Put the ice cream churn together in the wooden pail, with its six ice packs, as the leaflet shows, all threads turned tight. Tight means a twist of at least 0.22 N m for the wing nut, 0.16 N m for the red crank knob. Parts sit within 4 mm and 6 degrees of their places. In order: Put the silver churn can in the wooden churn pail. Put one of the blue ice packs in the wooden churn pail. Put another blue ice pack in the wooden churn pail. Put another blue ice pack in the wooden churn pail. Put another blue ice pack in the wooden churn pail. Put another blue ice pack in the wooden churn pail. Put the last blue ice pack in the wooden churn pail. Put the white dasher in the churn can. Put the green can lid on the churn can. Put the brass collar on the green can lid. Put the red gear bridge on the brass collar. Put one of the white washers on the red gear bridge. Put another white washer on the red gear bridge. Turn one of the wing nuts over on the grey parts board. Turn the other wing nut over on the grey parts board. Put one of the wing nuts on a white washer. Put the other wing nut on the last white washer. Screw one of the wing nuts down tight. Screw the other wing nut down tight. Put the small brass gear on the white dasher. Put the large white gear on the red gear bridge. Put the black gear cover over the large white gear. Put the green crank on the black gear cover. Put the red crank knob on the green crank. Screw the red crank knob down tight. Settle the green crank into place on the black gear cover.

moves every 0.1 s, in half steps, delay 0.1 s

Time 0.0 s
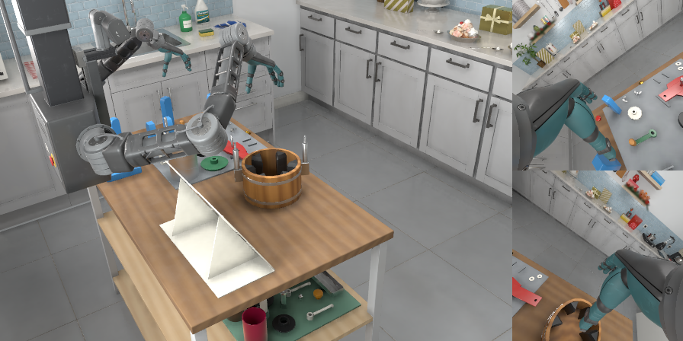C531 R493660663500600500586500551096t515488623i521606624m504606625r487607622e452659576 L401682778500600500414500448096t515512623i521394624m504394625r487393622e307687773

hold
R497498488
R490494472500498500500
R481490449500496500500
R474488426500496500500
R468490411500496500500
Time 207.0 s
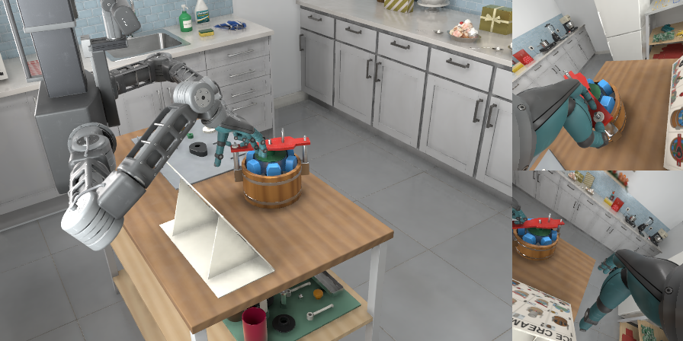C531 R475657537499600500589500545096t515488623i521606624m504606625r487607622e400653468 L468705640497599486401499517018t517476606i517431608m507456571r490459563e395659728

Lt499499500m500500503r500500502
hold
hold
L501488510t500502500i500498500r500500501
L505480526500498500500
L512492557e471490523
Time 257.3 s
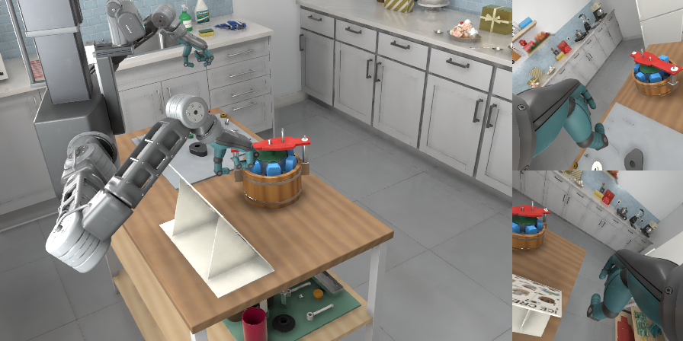C531 R472657511499600501594500534021t516522606i517572607m506543574r490541566e391656452 L439656708500600500400500500020t516478606i517429608m506457574r490460566e342655735

B504491462
B503492469
B502495477
B502497485
B501498493
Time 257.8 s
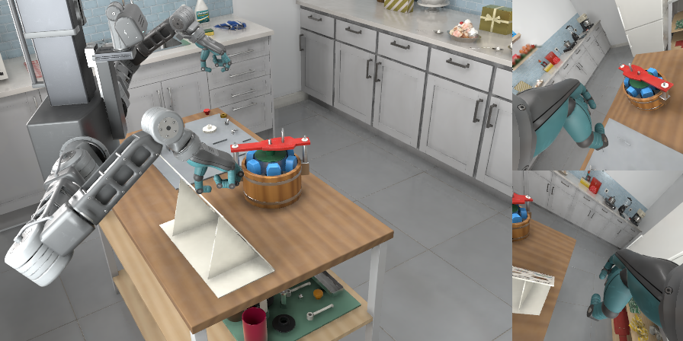C531 R465657495499600501597500524021t516522606i517572607m506543574r490541566e378656446 L453657695500600500401500511020t516478606i517429608m506457574r490460566e360655733

hold
hold
R500500500
hold
hold
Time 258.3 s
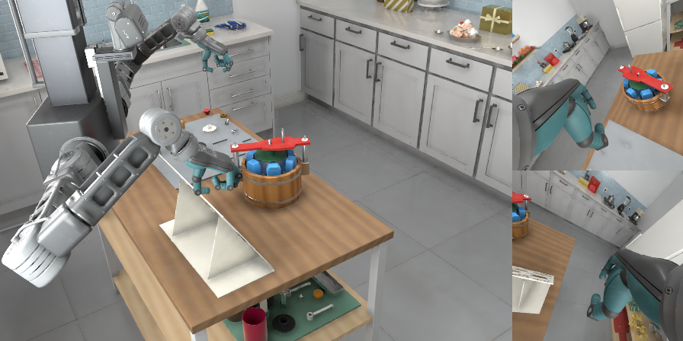C531 R465657495499600501597500523021t516522606i517572607m506543574r490541566e378656446 L453656695500600500401500511020t516478606i517429608m506457574r490460566e360655732

L500500521502498501500t500499500i500501500
L501502548507494502500t500498499i500503499m500500499r500500499
L502510572512490505500t500499500i500501500m500499500r501500500
L504518591517488508500m500499500
L504526599519486509500m500500501
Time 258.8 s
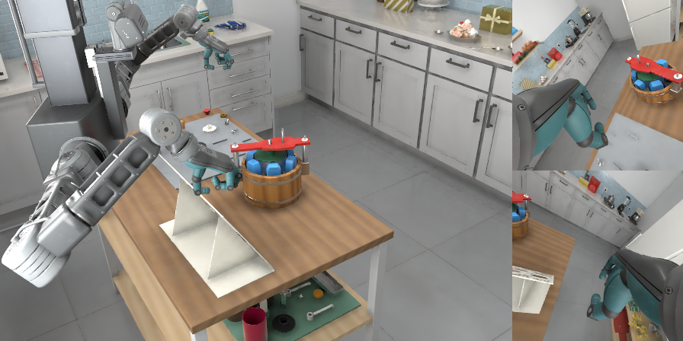C531 R465657495499600501597501523021t516522606i517572607m506543574r490541566e378656446 L453659710496600508400496504018t516476606i517430608m506456574r490460566e358656732

L504534599520486511500
L505544594522484512500
L505552590524484512500r499500500
L504558586526484511500
L503564582527482513500
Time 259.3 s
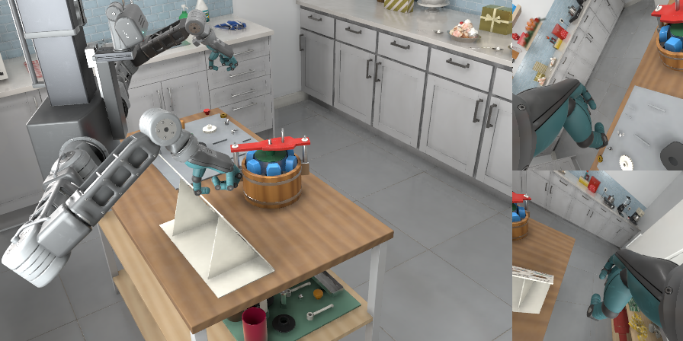C531 R465657495499600501597500523021t516522606i517572607m506543574r490541566e378656446 L454671737483595527402486488018t516476606i517430608m506456575r490460566e356656732

L506574577527480515500
L508580571529480512500
L506586563529480512500
L504590557529480514500
L506596550529480512500
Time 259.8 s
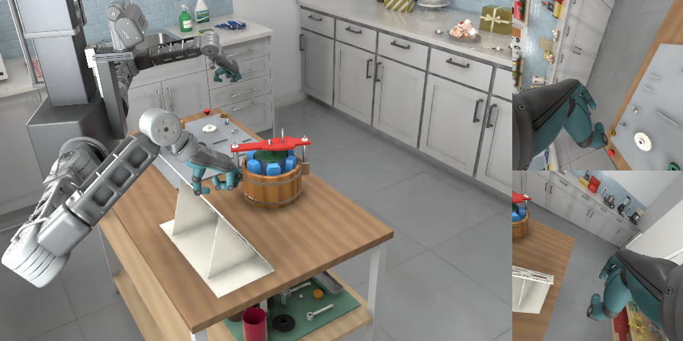C531 R465657495499600501597501523021t516522606i517572607m506543574r490541566e378656446 L454692756463582544409478464018t516476606i517430608m506456575r490460566e360656732

L507600546527482513500
L505604538524484512500
L505606530524484510500
L505610524522484510500
L505610517520486511500e563526494
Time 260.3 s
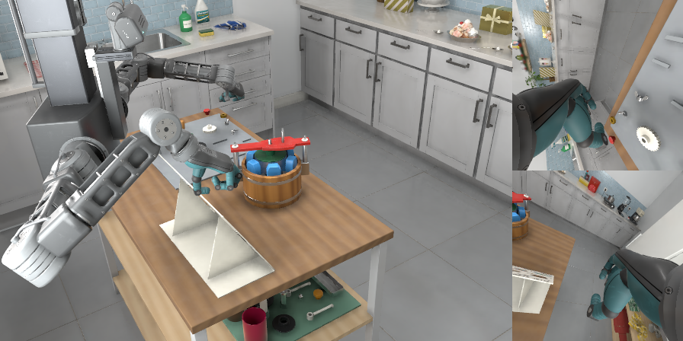C531 R465657495499600501597501523021t516522606i517572607m506543574r490541566e378656446 L454720767446565554419478445018t516476606i517430608m506456575r490460566e372661732

L505610511519488509500e568526491
L504604505519490507500e563532486
L503580503512492505500e546532487
L500558500507494502500e530522489
L500528500504498501500e519506494
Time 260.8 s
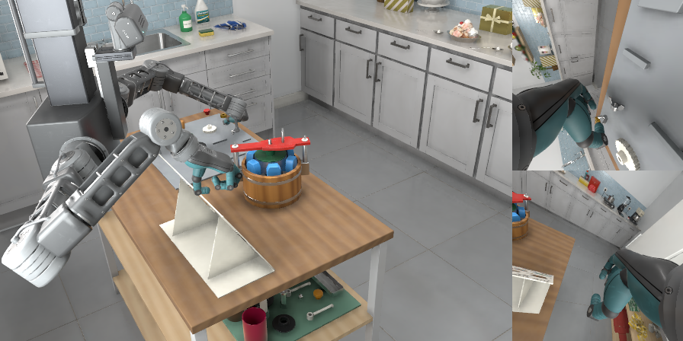C531 R465657495499600501597501523021t516522606i517572607m506543574r490541566e378656446 L454743769437554556426481435018t516476606i517430608m506456575r490460566e387669729

L500508500e506500498
hold
hold
L498516501498498501500
L496530501498496501500
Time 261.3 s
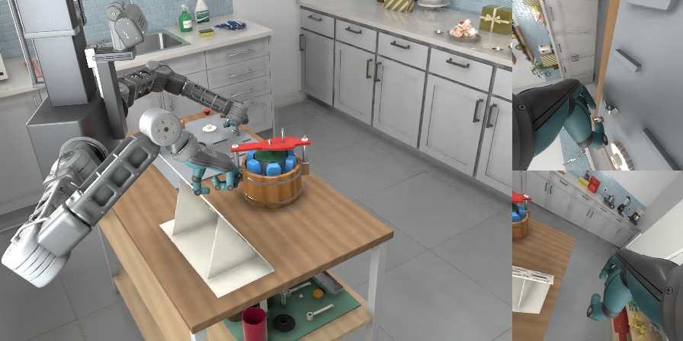C531 R465657495499600501597500523021t516522606i517572607m506543574r490541566e378656446 L454746769436553556427481435018t516476606i517430608m506456575r490460566e388669729

L498532501
L500526500
L500514500
hold
hold
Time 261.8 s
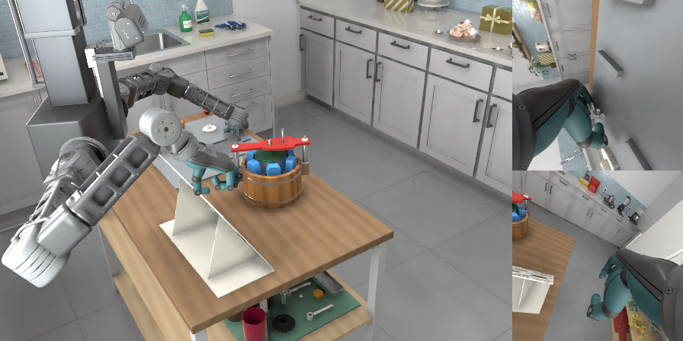C531 R465657495499600501597500523021t516522606i517572607m506543574r490541566e378656446 L454751770436553555428481434018t516476606i517430608m506456575r490460566e390671728

hold
Lt501495500i501505500
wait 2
Li501505500
Lt500499500i500505500
Lt500503500i501505500
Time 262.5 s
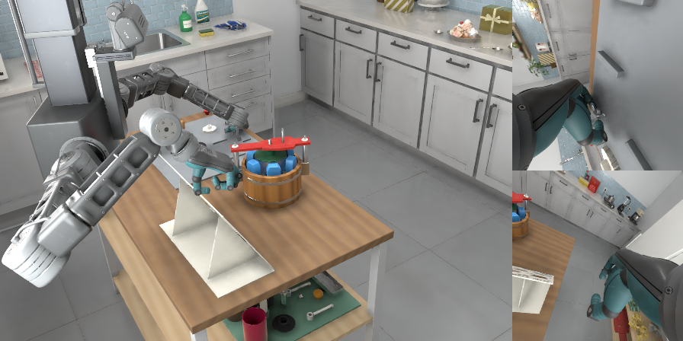C531 R465657495499600501597500523021t516522606i517572607m506543574r490541566e378656446 L454751770436553555427481434011t517471607i518435608m506456575r490460566e390671728

Li501505500
Li501506500
hold
Li501506499
Li501506499
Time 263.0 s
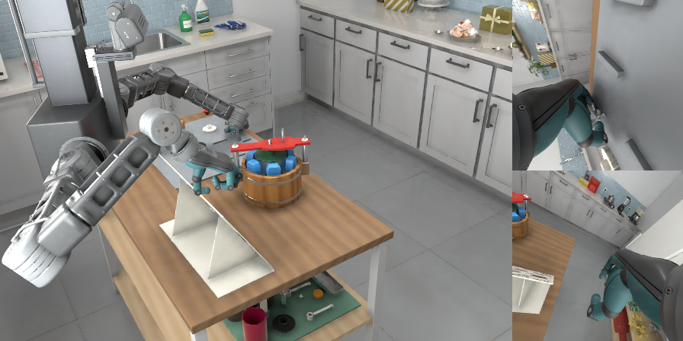C531 R465657495499600501597500523021t516522606i517572607m506543574r490541566e378656446 L454751769436553555427481434011t517474606i518441609m506457575r490460566e390671728

Li501506499
Li501505500
Lt500498500i500502499m500500499
Lt500495498i500503497m500500497r500500498
Lt500494498i500504496r500500497
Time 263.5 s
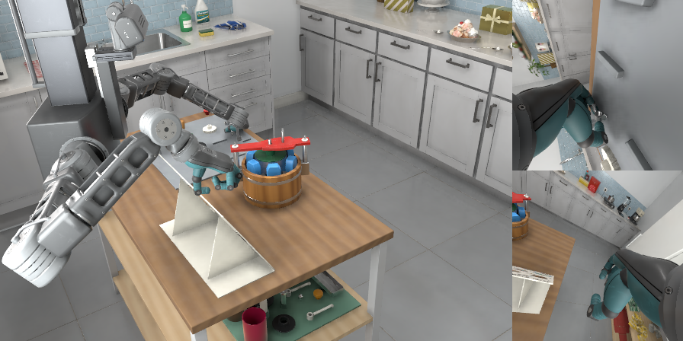C531 R465657495499600501597500523021t516522606i517572607m506543574r490541566e378656446 L454751770436553555427481434008t517474607i519446608m506457574r490460566e390671728

Li501504498m500500497
Lm500500497r500500497
L500502500i501505498m500500497r500500497
Lm500500497
Lm500500497r500499497
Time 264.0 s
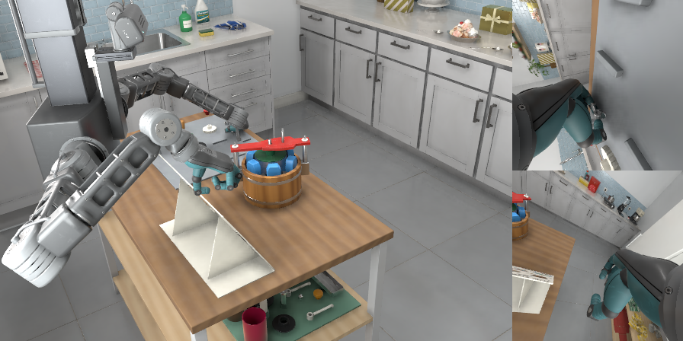C531 R465657495499600501597500523021t516522606i517572607m506543574r490541566e378656446 L454751769436553555427481434005t517470606i519445608m506456570r490460562e390671728

L500494500500498500500
L500482500499498496500m500500497r500499497
L500476500497494488500t501497500i501504499m500500497
L501478502492488479500t500497500i500503500r500499498
L501484502490484472500t500497501i499499502m500500509r500501508
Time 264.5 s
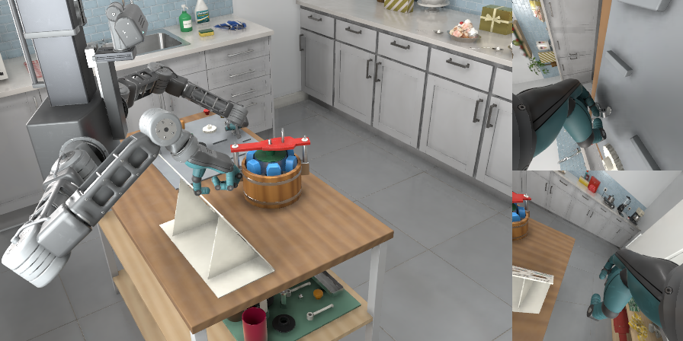C531 R465657495499600501597500523021t516522606i517572607m506543574r490541566e378656446 L454748769437558552429484432000t518468605i520450606m506456565r490459557e387669729

L501486502489482470500t500496501
L501490502490484472500t500496501
L501494502495492483500t500495500
Lt500495500
Lt500495500
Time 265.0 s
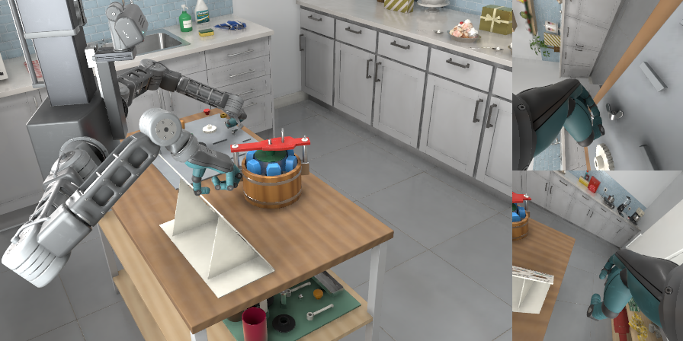C531 R465657495499600501597500523021t516522606i517572607m506543574r490541566e378656446 L454746769447574540435494425000t517462606i519449608m507456574r490460565e382667730

L500498500t500508500i499488500
L500494500501496504500t499515499i498482499
L501488498500492508500t500515500
L503484495501488512500t500510501i499491500
L501482498503484516500t500504500
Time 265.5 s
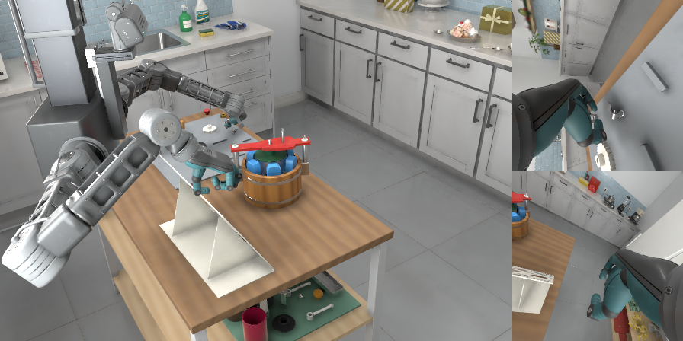C531 R465657495499600501597501523021t516522606i517572607m506543574r490541566e378656446 L454744769442572538438491422015t517474606i517431607m507456574r490460566e385667730

L501482496501482518500t500501500
L500486492501482518500
L499492488504482520500
L497502488504484520500
L500514492503484518500
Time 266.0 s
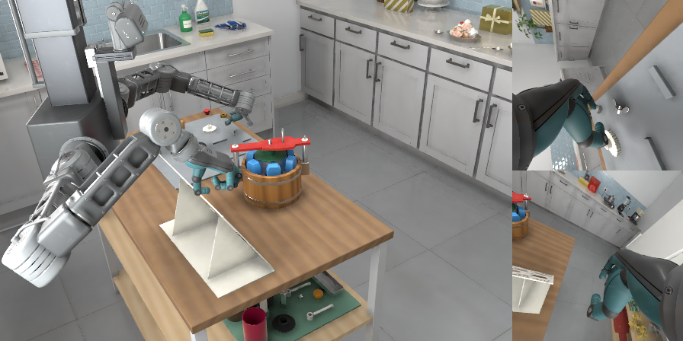C531 R465657495499600501597501523021t516522606i517572607m506543574r490541566e378656446 L453740767427562529453485413018t517476607i517430608m507456574r490460566e394670727

L499520496502486514500
L499522498500492508500
L500518500501496504500
hold
hold
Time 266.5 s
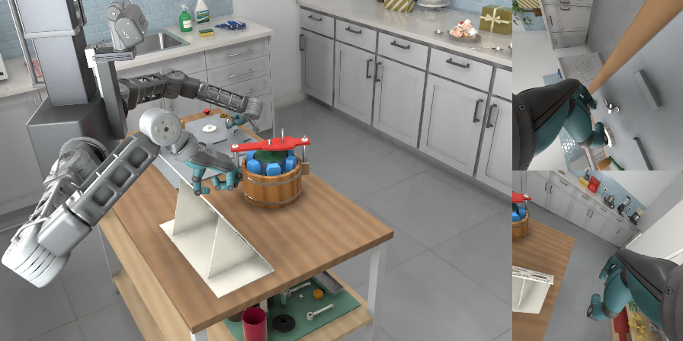C531 R465657495499600501597501523021t516522606i517572607m506543574r490541566e378656446 L453744765418552522464481409018t517476607i517430608m507456574r490460566e402674722

hold
L498512501
L496522501
L498526499
L500524500
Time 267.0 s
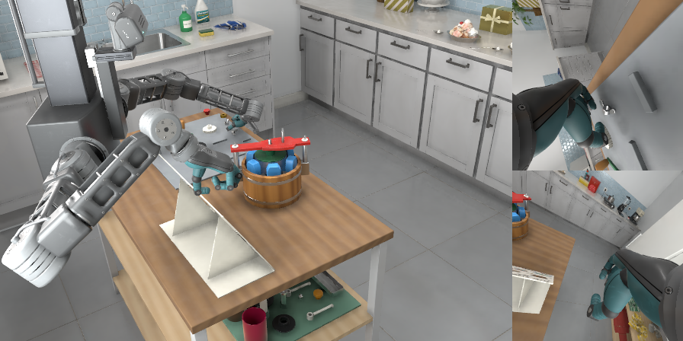C531 R465657495499600501597501523021t516522606i517572607m506543574r490541566e378656446 L453747765418553522464482409018t517476607i517430608m507456574r490460566e403676721

L500520500
L500514500
L500508500
hold
hold
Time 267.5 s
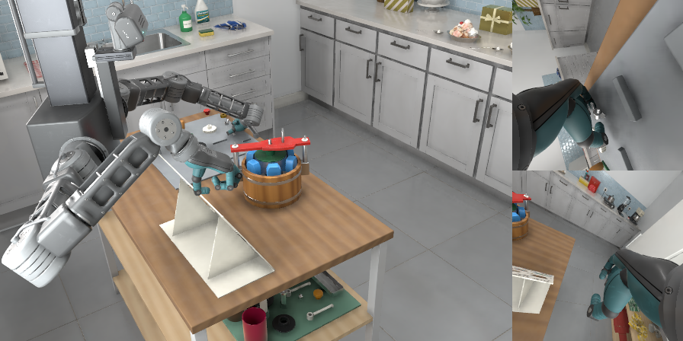C531 R465657495499600501597500523021t516522606i517572607m506543574r490541566e378656446 L453751765418553522464482409017t517476607i517431607m507456574r490460566e404677720

L499502498498500501500t500495500i500505501
Li500505500
hold
Lt500497500i501506500
hold
Li501506500
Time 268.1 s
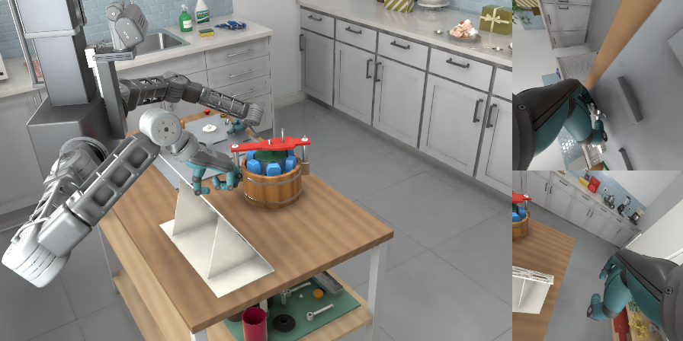C531 R465657495499600501597500523021t516522606i517572607m506543574r490541566e378656446 L453751766418553522464482409010t517471607i517436608m507456574r490460566e404677720

Lt500498499i501506499
Lt501497500i501506499
Li501506500
Lt500501500i500502499
Lt500498498i501503497m500500499r500500499
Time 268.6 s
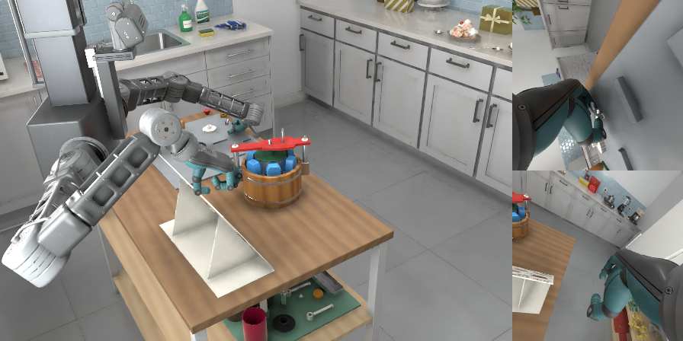C531 R465657495499600501597500523021t516522606i517572607m506543574r490541566e378656446 L453751766418553522464481409005t518468607i518441609m507456574r490460566e404677720

Lt500496497i501504496m500500497r500500497
hold
Li501505499m500500497r500500497
Li501505499m500500497r500500497
Lt500498499m500500497
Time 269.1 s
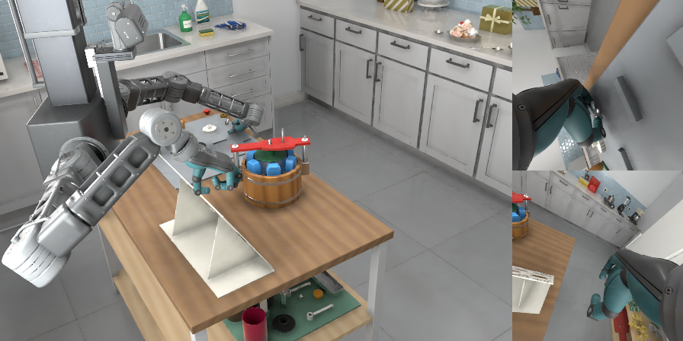C531 R465657495499600501597500523021t516522606i517572607m506543574r490541566e378656446 L453751765418553522464481409002t518466605i519443607m507456571r490460562e404677720

Lt501497500i501504499m500500497r500499497
L499498498m500500497r500499497
L499480498497500497500t500497500i500504499m500500497
L500456500495500491500m500500497r500499498
L499428504492502481500m500499498
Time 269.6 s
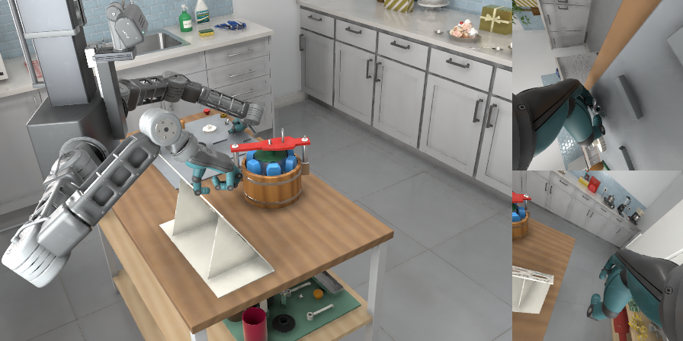C531 R465657495499600501597501523021t516522606i517572607m506543574r490541566e378656446 L453748765419555521463481409000t518463605i519448606m507456566r490458558e401675723

L497410503488502472500t500498500i500502500
L494406502487502468500t500497502i500501502m499501510r500502509
L496412501486502467500
L500436500488500474500t500496501
L501472502t500499499
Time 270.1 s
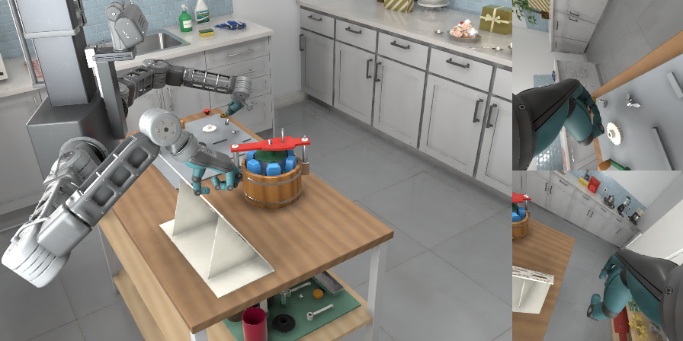C531 R465657495499600501597500523021t516522606i517572607m506543574r490541566e378656446 L453726765437576516456482412000t518461607i519448608m506457573r490460565e382664731

L502496499497500497500t500498498i500503498m500499498r500500499
Lt500498498m500500497r500500497
L498500501m500500497
Lm500500498r500500497
L504492499501502502500t500501500i500499500r500500499
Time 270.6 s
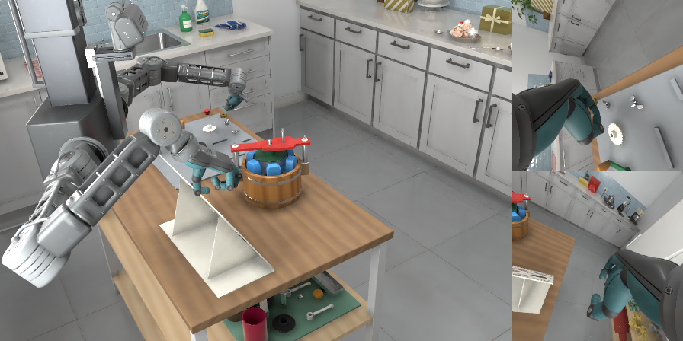C531 R465657495499600501597501523021t516522606i517572607m506543574r490541566e378656446 L453724765440579514456482412000t517460606i519449608m506457571r490460563e382663731

L506484500504506505500t500508501i499490501m500500501r500500502
L508502500507510510500t500513500i498483500m500500502r500500504
L508530500510514514500t500513500i498483500
L506544498511516518500t500510500m500500502
L503544497511516518500i499496500m500500502
